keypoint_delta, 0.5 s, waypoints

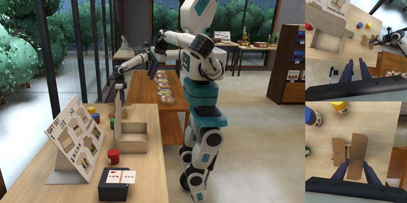R -218 634 1538, 6 100 0, 9 0 100, 57. L -8 341 1263, -29 91 30, -35 -39 85, 25. Base. Camera 703, 1 37 93, 100 -1 0

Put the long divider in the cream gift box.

R506431470533494498593481459 L499500500501500501501500501
